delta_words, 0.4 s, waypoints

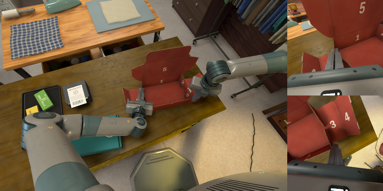R 313 711 317, 1 100 0, 94 -1 -33, 0. L 27 742 375, 8 43 90, 100 -1 -8, 2. Base. Camera 781, 5 91 42, 100 -5 0

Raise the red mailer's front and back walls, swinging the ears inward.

R right 41 up 22 near 2 ccw 10 tipleft 1 open 1 L right 11 down 2 near 4 tipaway 2 ccw 5 close 2 B500500500
